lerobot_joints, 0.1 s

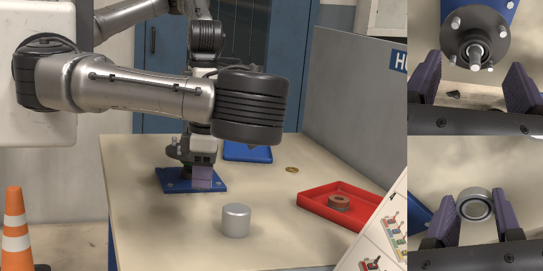R joints 93 46 -103 138 83 -81 110, 342 -161 81, 0 0 -100, -30 -95 0, 39. L joints 114 22 -106 122 106 -73 95, 375 30 182, 0 0 -100, 0 -100 0, 72. Torso joints 294. Base. Camera 89 -1163 471, 23 93 -28, 97 -23 6
{"right_j1.pos": 93.0, "right_j2.pos": 46.1, "right_j3.pos": -103.5, "right_j4.pos": 137.7, "right_j5.pos": 83.0, "right_j6.pos": -80.7, "right_j7.pos": 109.6, "right_grip.pos": 42, "left_j1.pos": 113.9, "left_j2.pos": 21.9, "left_j3.pos": -105.6, "left_j4.pos": 122.2, "left_j5.pos": 106.0, "left_j6.pos": -73.4, "left_j7.pos": 95.1, "left_grip.pos": 76, "t1.pos": 293.7, "forward.pos": 0.0, "left.pos": 0.0, "turn_left.pos": 0.0}

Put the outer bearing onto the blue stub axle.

{"right_j1.pos": 97.5, "right_j2.pos": 42.9, "right_j3.pos": -99.6, "right_j4.pos": 137.1, "right_j5.pos": 90.4, "right_j6.pos": -82.8, "right_j7.pos": 108.0, "right_grip.pos": 32, "left_j1.pos": 112.6, "left_j2.pos": 23.2, "left_j3.pos": -106.6, "left_j4.pos": 115.0, "left_j5.pos": 106.1, "left_j6.pos": -75.1, "left_j7.pos": 86.7, "left_grip.pos": 55, "t1.pos": 293.2, "forward.pos": 0.0, "left.pos": 0.0, "turn_left.pos": 0.0}
